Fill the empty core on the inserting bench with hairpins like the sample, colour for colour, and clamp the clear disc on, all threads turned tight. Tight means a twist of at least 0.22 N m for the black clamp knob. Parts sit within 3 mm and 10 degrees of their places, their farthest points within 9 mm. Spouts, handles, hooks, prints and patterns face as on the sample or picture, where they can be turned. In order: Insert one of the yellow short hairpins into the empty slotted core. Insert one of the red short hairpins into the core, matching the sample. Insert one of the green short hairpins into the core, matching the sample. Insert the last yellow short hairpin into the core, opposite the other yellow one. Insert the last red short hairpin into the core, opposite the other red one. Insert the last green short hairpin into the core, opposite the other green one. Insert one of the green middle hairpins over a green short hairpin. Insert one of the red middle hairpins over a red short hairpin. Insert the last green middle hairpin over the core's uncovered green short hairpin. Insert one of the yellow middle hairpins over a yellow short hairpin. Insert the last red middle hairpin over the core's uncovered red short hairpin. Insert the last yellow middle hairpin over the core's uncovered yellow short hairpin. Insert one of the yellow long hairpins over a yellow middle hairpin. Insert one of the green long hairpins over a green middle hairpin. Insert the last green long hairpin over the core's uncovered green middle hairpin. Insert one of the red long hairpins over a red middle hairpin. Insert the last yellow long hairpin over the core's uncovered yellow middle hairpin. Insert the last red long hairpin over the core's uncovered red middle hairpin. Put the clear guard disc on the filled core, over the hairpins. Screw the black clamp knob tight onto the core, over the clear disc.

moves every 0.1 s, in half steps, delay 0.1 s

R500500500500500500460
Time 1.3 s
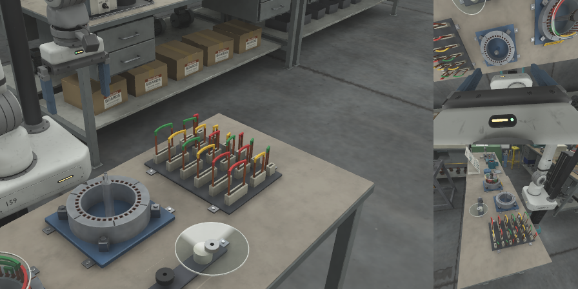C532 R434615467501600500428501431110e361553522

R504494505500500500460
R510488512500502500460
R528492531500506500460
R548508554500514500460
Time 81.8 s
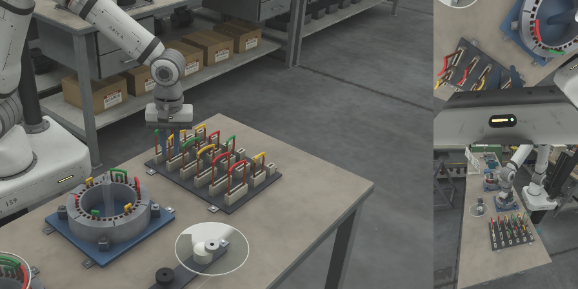C532 R478668504500600500400500499019e399561516

R584500581502538499500
R584502581502538499500
R582504580502538499500
R582506580500538500500
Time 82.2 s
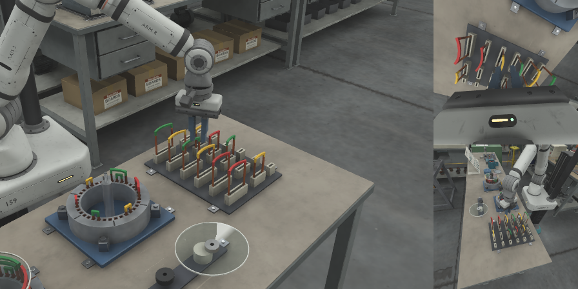C532 R496668521500600500403500526019e412567521

R581508578500536500500
R576512575502532499500
R560514559500526497500
R539516538
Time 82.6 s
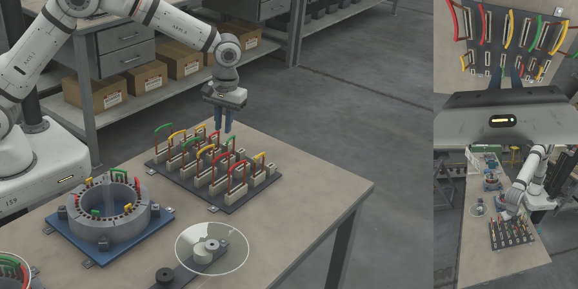C532 R512670537500600501413500548019e425577528

R521512519500506500500
hold
R501500502502500499500
hold
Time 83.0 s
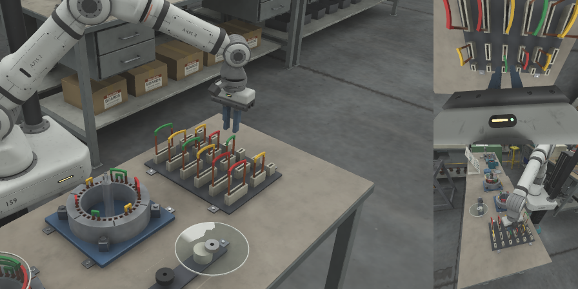C532 R516672540500600500415500553019e430581531

hold
R500508500
R500518500
R500530500
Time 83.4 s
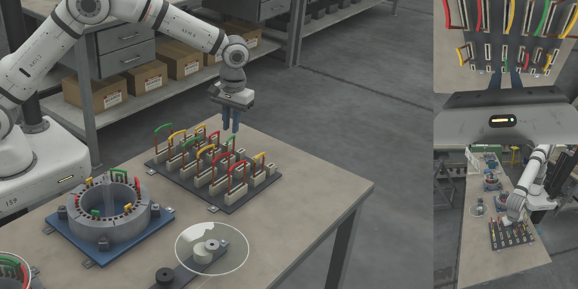C532 R516673540501600501415500552019e430581531

R501536502
R500534503
R498524501500500500481
R500512500
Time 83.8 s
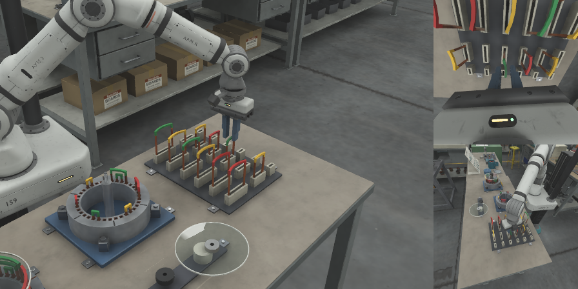C532 R516680541500600501415500552019e432583531

R500506500
R500502500
hold
hold
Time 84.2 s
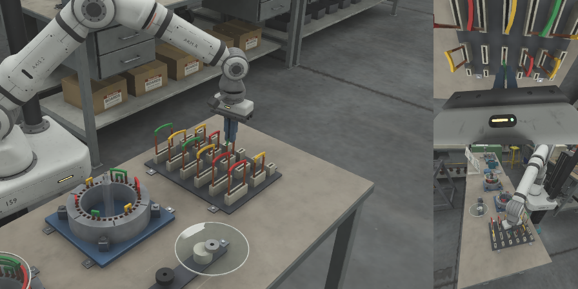C532 R516681541501600501415500552005e432584531

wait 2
R500486500
R500468500
R500438500
R499416498500496500500
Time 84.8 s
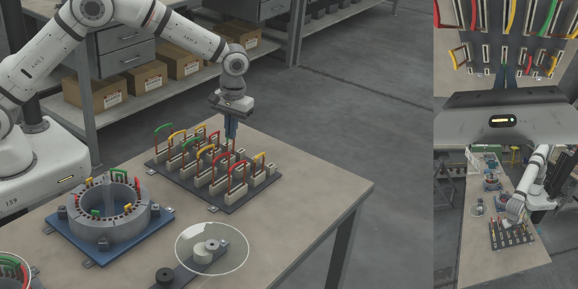C532 R516677541501600501415500552004e431583531

R491402492500486500500
R482404481500474500500
R469420469500466500500
R460438458498464501500
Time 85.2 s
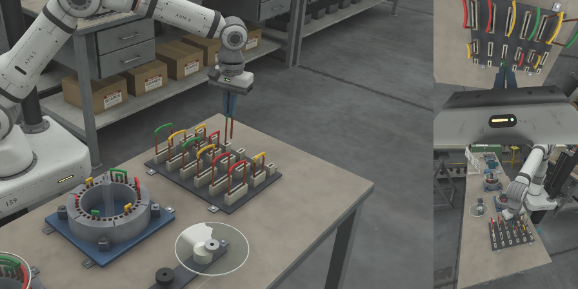C532 R513658538501600501409500541004e425577529

R451456450498462501500
R447468446500460500500
R443480441500460500500
R442490439498460501500
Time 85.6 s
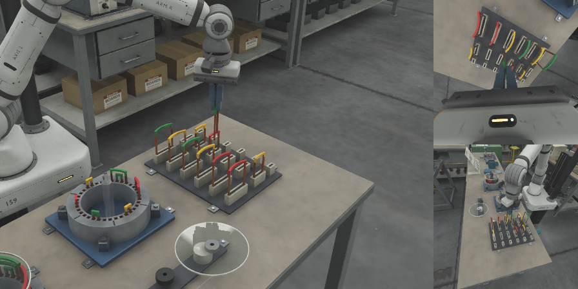C532 R503649528501600501401501514004e415569525

R440496441498462501500
R440496441501462502500
R440496441501460502500
R442498439498460501500
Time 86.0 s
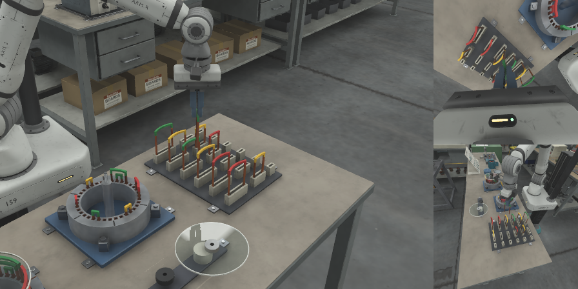C532 R491649516501600501401501487004e404563521

R442498439498460501500
R440496441500462500500
R440496441500462500500
R440496441498460501500
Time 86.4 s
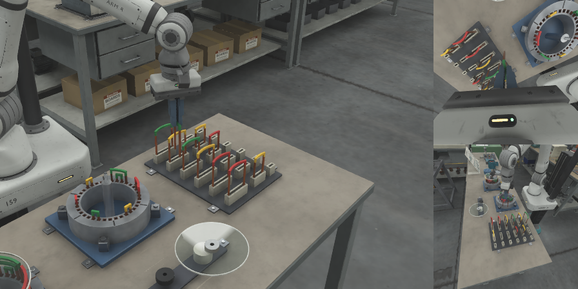C532 R478648503501600501409501460004e394559517

R443498441498460501500
R443498441500460500500
R442498439500460500500
R440496441498460501500
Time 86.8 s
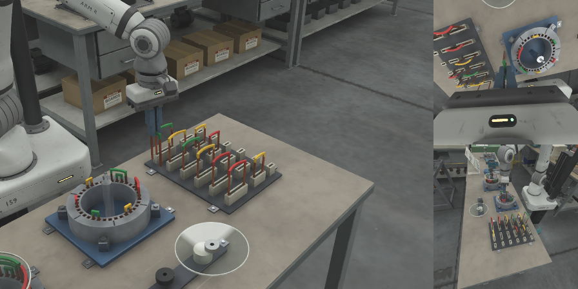C532 R467648491501600501424501435004e385556516

R440498441498462501500
R442500439498462501500
R442504439500460500500
R442506439500460500500
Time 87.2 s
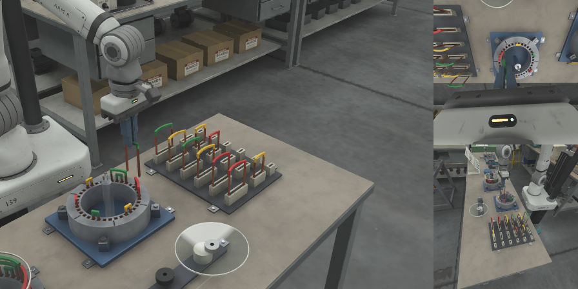C532 R454648479501600500444501417004e377555515

R441510442498460501500
R443514441498462501500
R445526444498464501500
R451536450500470500500
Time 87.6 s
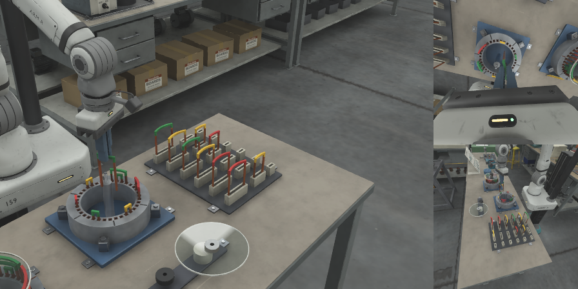C532 R442651466501600500469500405004e373554514

R466538466500480500500
R483532483
R496518495498498501500
R500506500
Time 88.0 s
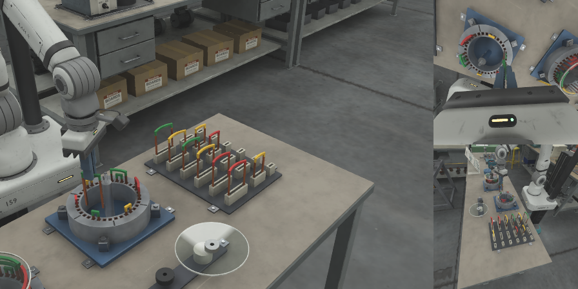C532 R436658460501600500481500402004e373555512

hold
hold
R500514500
R498526501502500499500
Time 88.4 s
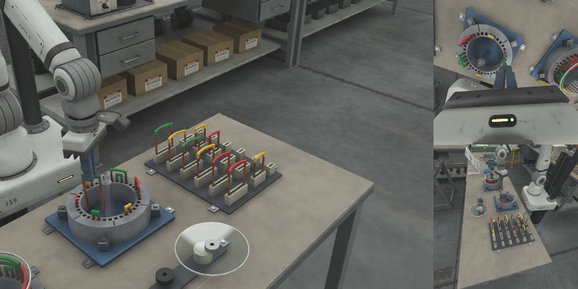C532 R436658460501600500481500402004e374555512

R500538500
R500538500
R500534500
R500528500
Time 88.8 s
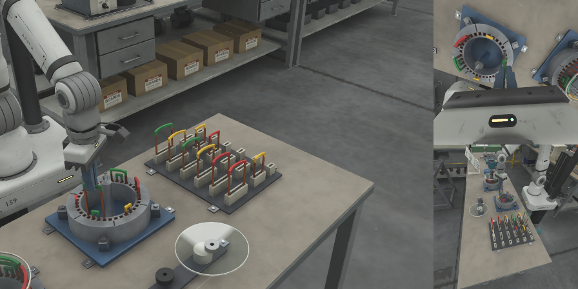C532 R436666460501600501481501402004e377555509

R500526500
R500532500
R501546502
R501558502
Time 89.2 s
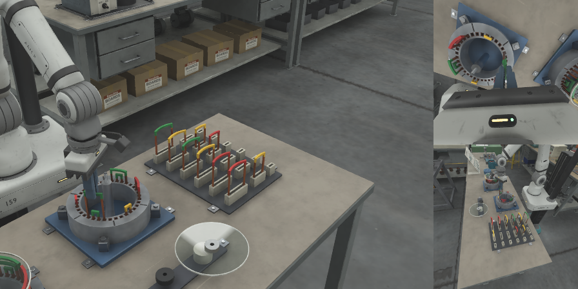C532 R436671460501600500481500402004e379556507

R500554500
R500544500
R500526500
hold
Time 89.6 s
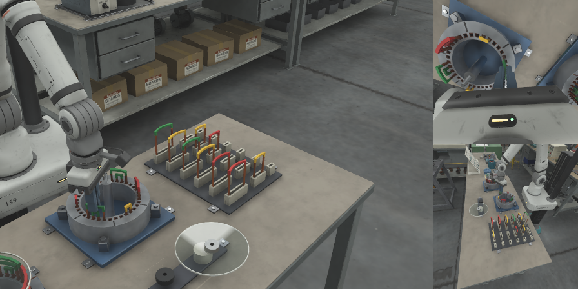C532 R436680460501600500481501402004e384558503

hold
R501508502501500502515
hold
hold
hold
